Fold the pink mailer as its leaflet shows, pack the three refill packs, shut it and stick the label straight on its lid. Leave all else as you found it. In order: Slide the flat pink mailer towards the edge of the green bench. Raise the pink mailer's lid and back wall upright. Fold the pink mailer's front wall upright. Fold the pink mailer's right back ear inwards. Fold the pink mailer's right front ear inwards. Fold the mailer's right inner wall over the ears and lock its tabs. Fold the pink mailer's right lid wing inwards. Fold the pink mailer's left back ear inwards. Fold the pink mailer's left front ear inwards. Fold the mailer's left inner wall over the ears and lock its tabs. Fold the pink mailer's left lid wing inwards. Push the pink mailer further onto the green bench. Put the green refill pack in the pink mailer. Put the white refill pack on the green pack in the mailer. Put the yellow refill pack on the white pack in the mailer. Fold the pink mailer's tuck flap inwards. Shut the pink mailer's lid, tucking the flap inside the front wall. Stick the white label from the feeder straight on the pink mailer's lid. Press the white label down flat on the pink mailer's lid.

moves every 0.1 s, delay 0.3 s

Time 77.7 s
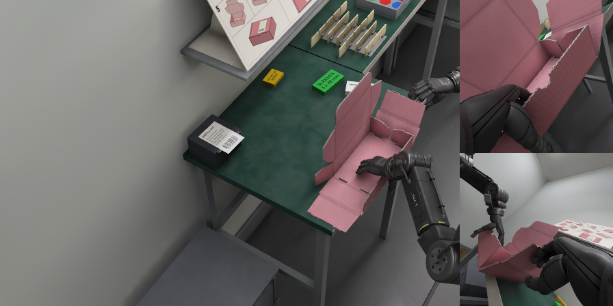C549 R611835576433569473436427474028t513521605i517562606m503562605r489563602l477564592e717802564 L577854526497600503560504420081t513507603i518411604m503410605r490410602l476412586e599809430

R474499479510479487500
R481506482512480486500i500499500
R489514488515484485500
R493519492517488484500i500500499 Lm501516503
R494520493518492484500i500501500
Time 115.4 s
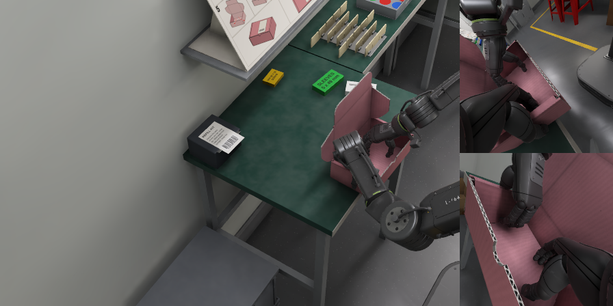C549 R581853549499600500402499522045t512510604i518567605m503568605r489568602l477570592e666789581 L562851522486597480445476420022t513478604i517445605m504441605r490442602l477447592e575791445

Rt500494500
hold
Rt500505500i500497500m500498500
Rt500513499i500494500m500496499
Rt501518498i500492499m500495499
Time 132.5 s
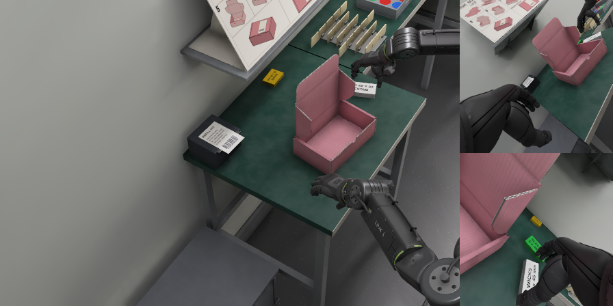C549 R579832604500600500418500558071t513498604i517581605m504581605r489581602l477582589e674786586 L538814483490598515556518419044t513489605i517432605m504432605r489432602l477431592e580760388

B548514471
B552515468
B552515468
B549514470
B543512474
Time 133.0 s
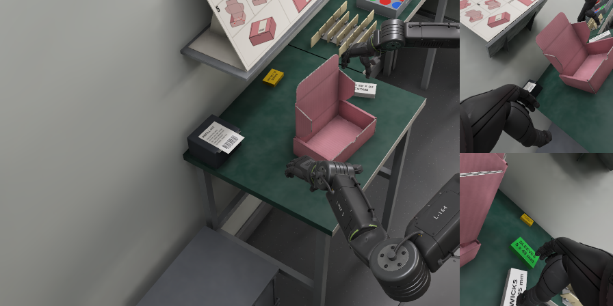C549 R571832618500600500423500564071t513498604i517581605m504581605r489581602l477582589e665786591 L521814500491598515549518415044t513489605i517432605m504432605r489432602l477431592e559760400

B533510480
B521507487
hold
hold
hold
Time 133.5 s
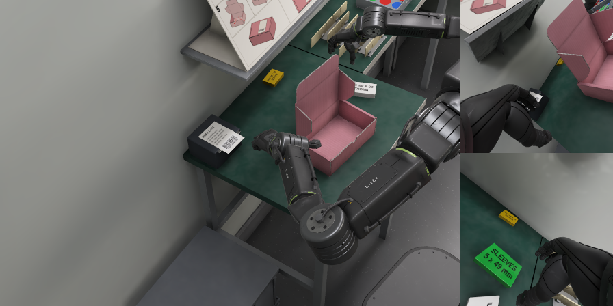C549 R563832634500600500429500570071t513498604i517581605m504581605r489581602l477582589e655786600 L503814521493598516542517411044t513489605i517432605m504432605r489432602l477431592e530759420

hold
L499501502
hold
hold
hold
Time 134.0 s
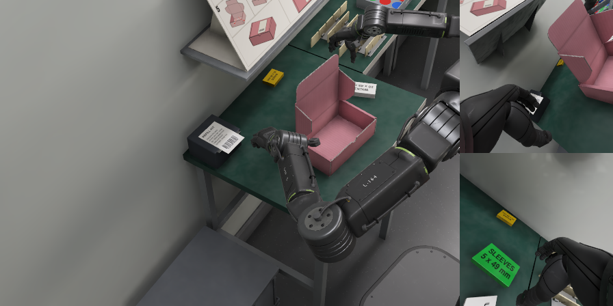C549 R564831635500600501430500571071t513498604i517581605m504581605r489581602l477582589e654786601 L503814522493598516541518410044t513489605i517432605m504432605r489432602l477431592e527759422

R499501497
R484513486
R469527475500499500500
R468542474 L500500500
R478548481
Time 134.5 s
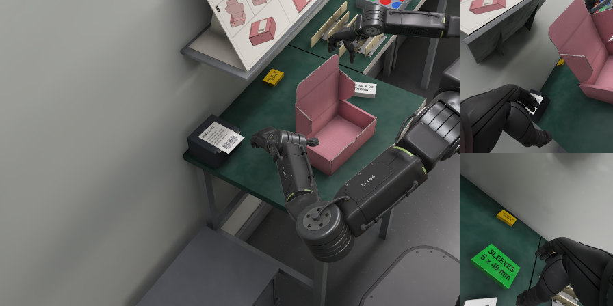C549 R563832635500600500430500571071t513498604i517581605m504581605r489581602l477582589e653786601 L502814523493598516541518410044t513489605i517432605m504432605r489432602l477431592e527760422

R491544490
R498534496
R501520499
R502509500500500501500
hold
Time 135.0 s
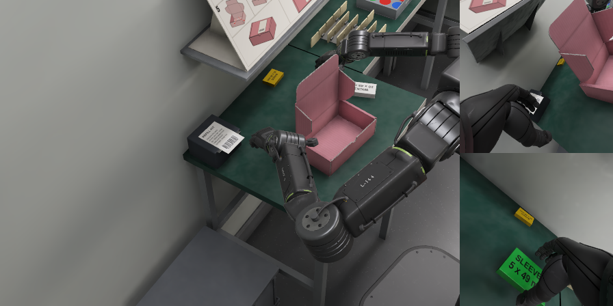C549 R553849627501600500429500570071t513498604i517581605m504581605r489581602l477582589e642792594 L502814523493598516541518410044t513489605i517432605m504432605r489432602l477431592e527760422

hold
hold
Rt500507500i500494500m500495500r500494500l500495502
Rt500513500i500489500m500489500r500488500l500490503
Rt500513500i500488500m500488500r500488500l500490502
Rt500511500i500488500m500488500r500489500l500493501
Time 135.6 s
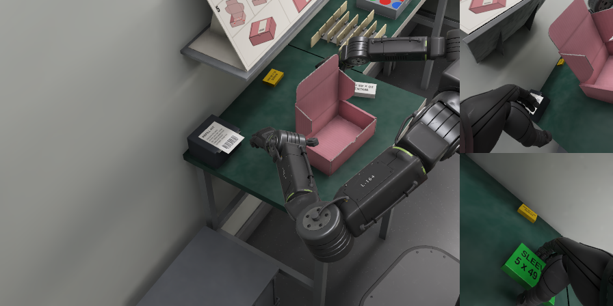C549 R553853627500600500429500570071t513498604i517581605m504581605r489581602l477582589e641793592 L502814523493598516541518410044t513489605i517432605m504432605r489432602l477431592e527760422

Rt500503500i500499500m500500499r500496500l500496500
Rt500510500i500498500m500501500r500499500
Rt500518498i500496499m500500499r500499500
Rt500518498i500493500m500497500
Rt500517497i500490499m500494499l500498500
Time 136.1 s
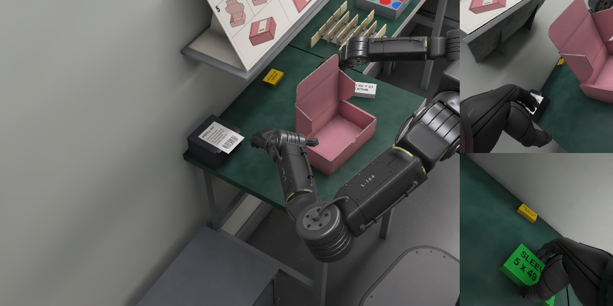C549 R553853627500600500429500570049t513508604i517569605m504570605r489568602l477569592e641793592 L502814523493598516541518410044t513489605i517432605m504432605r489432602l477431592e527760422

Ri500489499
Rl500498500
hold
Rr501497500
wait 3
R501492499
R502478499
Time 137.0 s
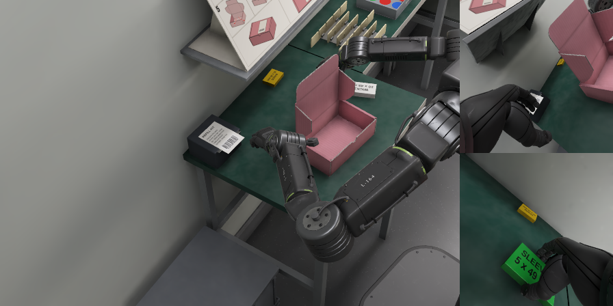C549 R553853627500600500429500570046t513511604i517570605m503570605r490570602l477567592e641793592 L502814523493598516541518410044t513489605i517432605m504432605r489432602l477431592e527760422

R508462502
R517450506e523486520
R521454508
R515470506
hold
R502497501
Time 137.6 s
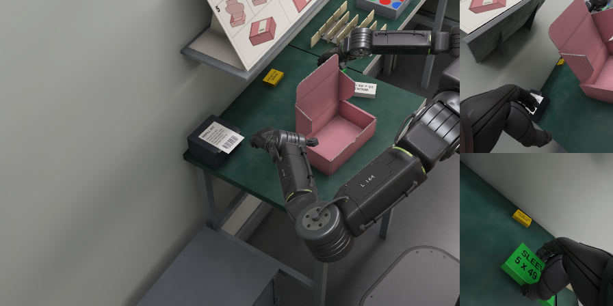C549 R555843628500600500429500571046t513511604i517570605m503570605r490569602l477566592e645791595 L502814523493598516541518410044t513489605i517432605m504432605r489432602l477431592e527760422

hold
hold
hold
hold
R502499500
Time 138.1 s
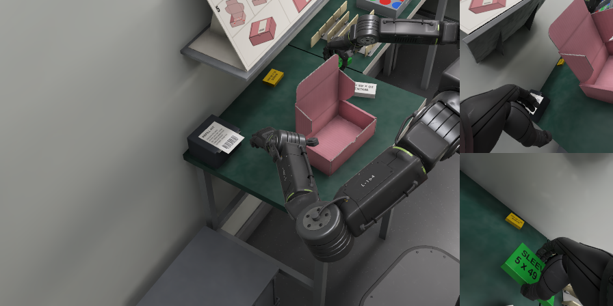C549 R558836630500600500429500570046t513511604i517570605m503570605r490569602l477566592e650788599 L502814523493598516541518410044t513489605i517432605m504432605r489432602l477431592e527760422

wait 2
Rt499517498 B497503497
B490513489
B480526479
B474536471
B472537471
B477530476
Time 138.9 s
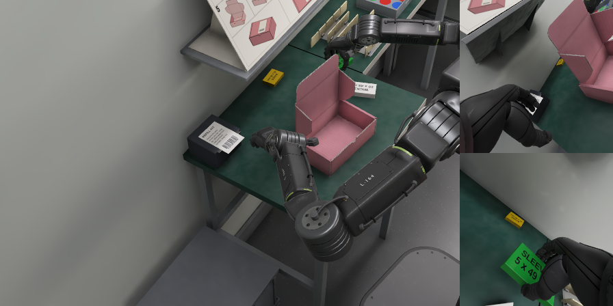C549 R560836629500600500430500571046t513511604i517569605m503570605r490570602l477566592e651788596 L502814523493599516540517410044t513489605i517432605m504432605r489432602l477431592e526760421

R500501502 B487517486
hold
hold
hold
hold
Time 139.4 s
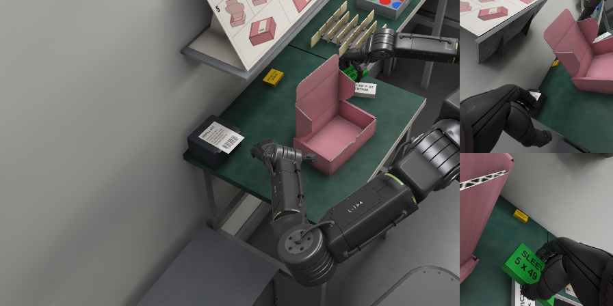C549 R568834614500600501436499577046t512510605i517569605m503570605r490570602l477566592e656788576 L502814513495598518532518407044t513489605i517432605m504432605r489432602l477431592e517760412

hold
hold
hold
hold
hold
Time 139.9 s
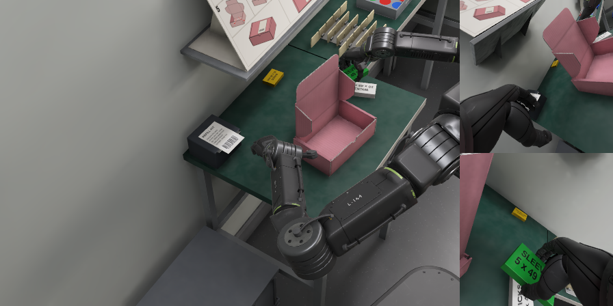C549 R569835616500600500436500577046t512510605i517569605m503570605r490570602l477566592e657788576 L502814515494598517532518407044t513489605i517432605m504432605r489432602l477431592e517760412

hold
hold
hold
R520493478504498504500
R539488455508497508500
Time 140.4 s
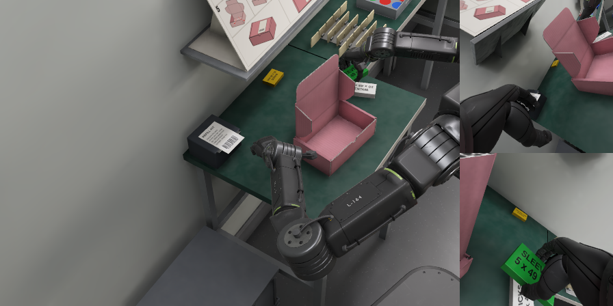C549 R569835616500600500436500577046t512510605i517569605m503570605r490570602l477566592e657788576 L502814515495598517532518407044t513489605i517432605m504432605r489432602l477431592e517760412

R549485438511495511500
R544485433512495512500
R529489433511494511500t501517498m500496500r500497499
R514493432510494510500e529513476
R493497431508495507500e503521475
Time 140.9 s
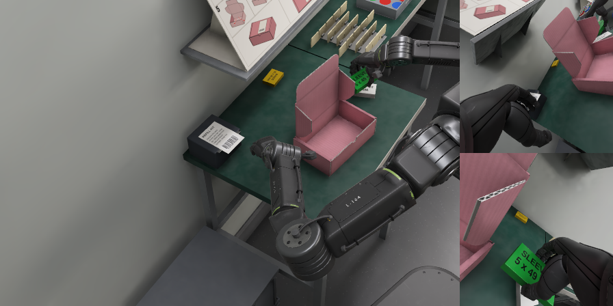C549 R575833608495600506435492576046t512510605i517569605m503570605r490570602l477566592e672791573 L502814515495598517532517407044t513489605i517432605m504432605r489432602l477431592e517760412

R475499431505496505500e478528474
R455500438502497502500e452532474
R444502451498498498500e435527477
R440513478491499491500e428515488
R446526502485500485500e430502498
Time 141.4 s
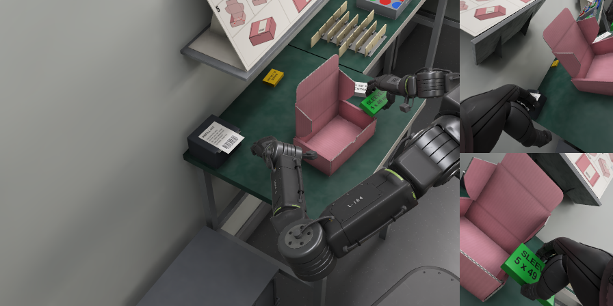C549 R581829577479596521432470567046t513511605i517569605m503570605r489569602l477566592e682798563 L502814515495598517532518407044t513489605i517432605m504432605r489432602l477431592e517760412

R461545515483500483500e446496501
R478555514485500486500e463497499
R492550508490500491500
R499536503
R502518501
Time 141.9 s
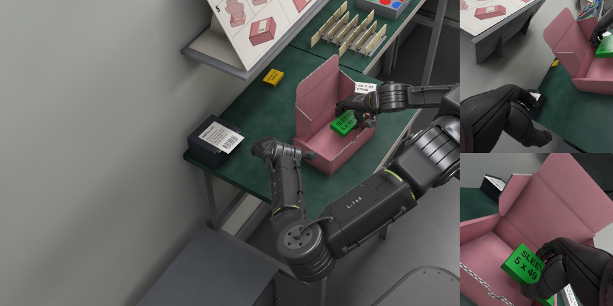C549 R559838567492599508428489569046t513510605i517569605m503570605r489569602l477566592e655805557 L502814515495598517532518407044t513489605i517432605m504432605r489432602l477431592e517760413

R502508500
hold
hold
hold
hold
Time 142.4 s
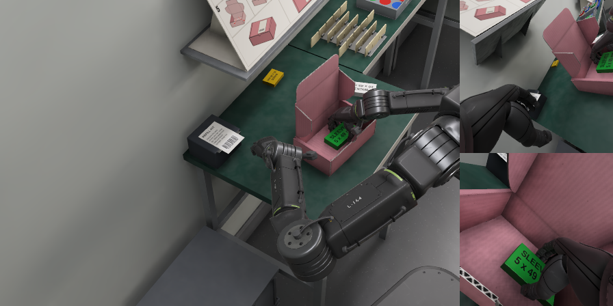C549 R556852569500600500428500569046t513510605i517569605m503570605r489569602l477566592e650805556 L502814515494598517532518407044t513489605i517432605m504432605r489432602l477431592e517760412

hold
hold
R501500501
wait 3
Re499496505
Re498490515
R501500500t499518497e497483523
Re495480527
Re496483521
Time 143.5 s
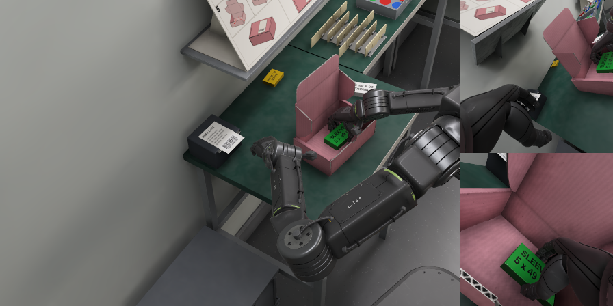C549 R556852569500600500428500569046t513510605i517569605m503570605r489569602l477566592e650805556 L502814515495598517532518407044t513489605i517432605m504432605r489432602l477431592e517760412

hold
hold
hold
Rt500516498i500492500r500498500
Rt500507499i500496500m500498500r500499500
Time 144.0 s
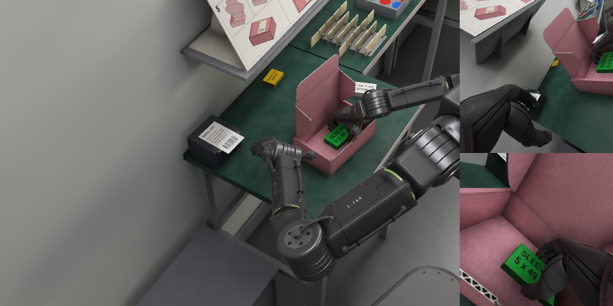C549 R556852569500600500428500569046t513511605i517569605m503570605r489569602l477566592e648798565 L502814515495598517532518407044t513489605i517432605m504432605r489432602l477431592e517760412

Rt500499500i500500499m500501500r500501500
Rt500499500i500501500l500501500
Rt500499500i500502500m500502500r500502500l500502500
Rt500499500i500502500m500502500r500503500
Rt500497500i500503500m500504500r500504500l500505500
Rt500490500i500508500m500508500r500508500l499512498
Rt500492500i500506500m500506500l500510498
Rl500505499
hold
Rl500501500
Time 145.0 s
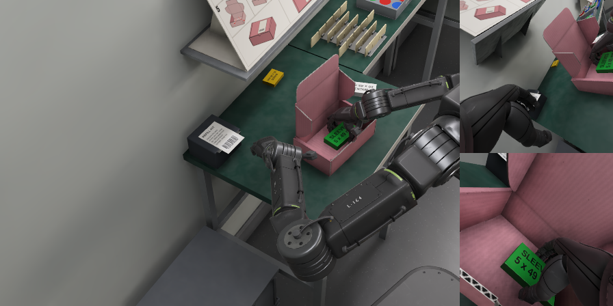C549 R556853569500600500428500569062t513502605i518577605m503577606r489577602l477576591e648798565 L502814515495598517532518407044t513489605i517432605m504432605r489432602l477431592e517760412

hold
R502494500
R502486500
R504467499504500504500
R508446496508500508500e515492513
R522440489513500513500
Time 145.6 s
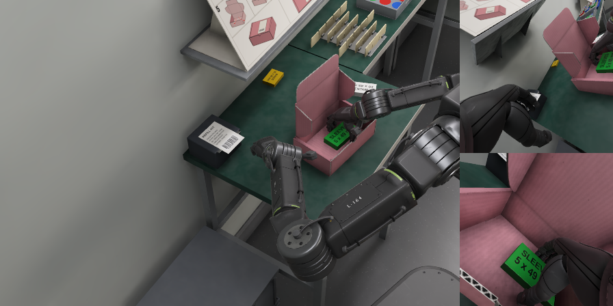C549 R556852569500600500428500569067t513499605i518579605m503579605r489580602l477580590e648798565 L502814515495598517532518407044t513489605i517432605m504432605r489432602l477431592e517760412

R538448481516500517500
R554467492515500516500
R565483515511500512500e574485510
R563496543501499507500e575467519
R554503561491498503500e567453524
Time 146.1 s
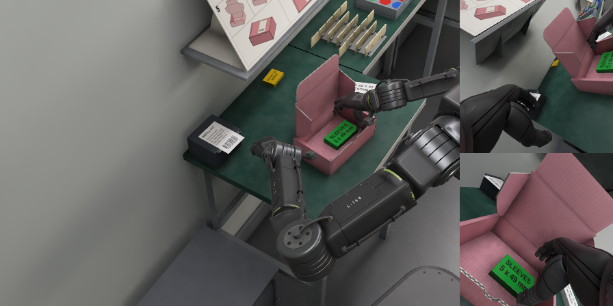C549 R560835567490599510428486568067t513499605i518579605m503579605r489580602l477580590e657796569 L502814515495598517532518407044t513489605i517432605m504432605r489432602l477431592e517760412

R539507572483501501500
R526508577478507500500
R511512578475520498500
R499517577474533496500
R487520565476545495500e448510508
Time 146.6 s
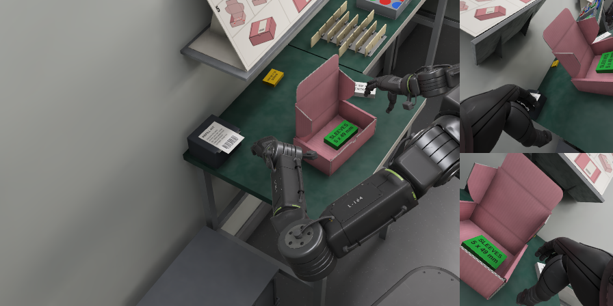C549 R585831583476596512430475567067t513499605i517579605m503579605r489580602l477580590e685784575 L502814515495598517532518407044t513489605i517432605m504432605r489432602l477431592e517760412

R479520548480551493500e434517503
R476518531486554492500e427518497
R477515520489555491500
R483510511494543493500
R491505504497526495500
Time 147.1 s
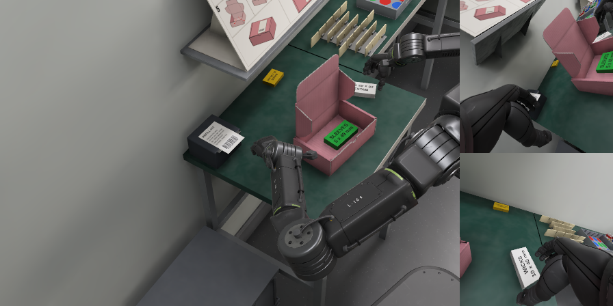C549 R584838612479597486470507595067t513499605i517579605m503579605r489580602l477580590e674782580 L502814515494598517532518407044t513489605i517432605m504432605r489432602l477431592e517760412

hold
hold
hold
hold
hold
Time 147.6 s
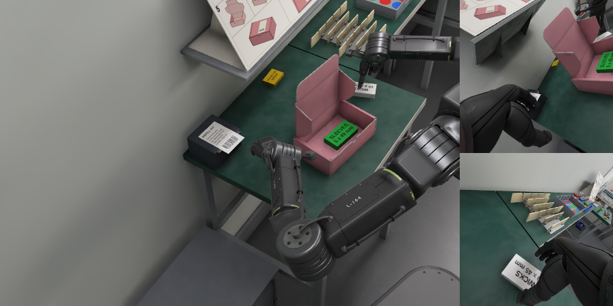C549 R577842618480597486524518595067t513499605i517579605m503579605r489580602l477580590e653786578 L502814515495598517532518407044t513489605i517432605m504432605r489432602l477431592e517760412

hold
R500499499
hold
hold
hold
Re499497502
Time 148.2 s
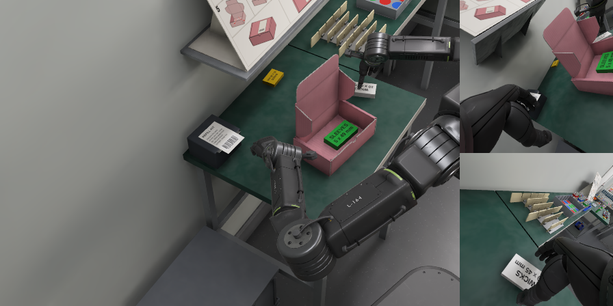C549 R577842618481597487524518595067t513499605i517579605m503579605r489580602l477580590e653786577 L502814515495598517532518407044t513489605i517432605m504432605r489432602l477431592e517760412

Re500488508
Re499480514
Re498474517
Re497472517
Re495470516
Re493472513
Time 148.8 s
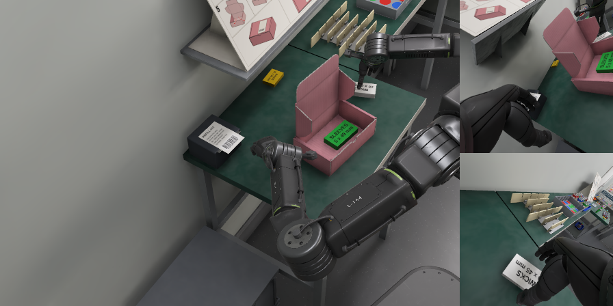C549 R577842618481597487524517595067t513499605i517579605m503579605r489580602l477580590e652783580 L502814515495598517532518407044t513489605i517432605m504432605r489432602l477431592e517760412

hold
hold
hold
hold
R501513500503499496500
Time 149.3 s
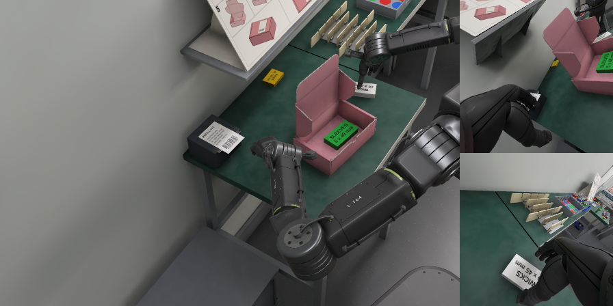C549 R577842618481597487524517595067t513499605i517579605m503579605r489580602l477580590e651771586 L502814515495598517532518407044t513489605i517432605m504432605r489432602l477431592e517760412

R501526500505499493500e480509492
R501531500505499492500
R500524500
R501513499
R502506499501500499500
R502501499
